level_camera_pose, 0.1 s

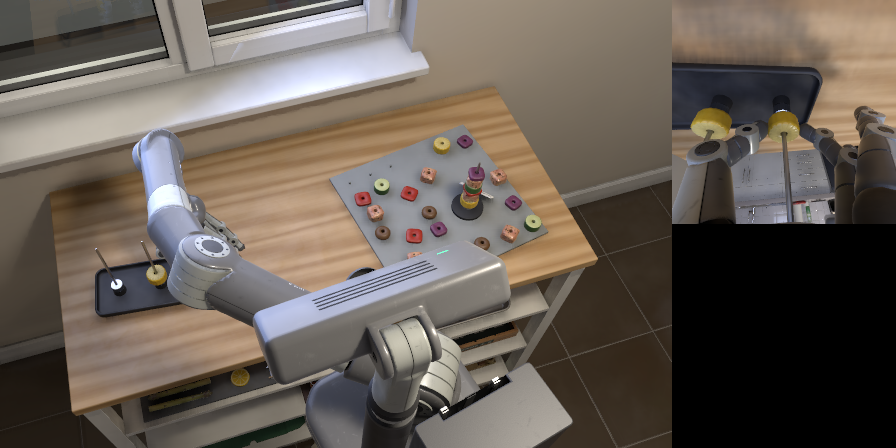R -320 1355 773, 18 89 -42, 97 -9 21, 40, tips 0 -33 175, 30 100 175, 0 30 178, -30 97 175. Base. Camera 2266, 0 84 54, 100 0 0
R420839443518589458597491521040t500500500i500500500m500500500r500500500 B500500500

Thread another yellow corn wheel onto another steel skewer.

R420840443518589459597491521044t500498500m500503500r500501500
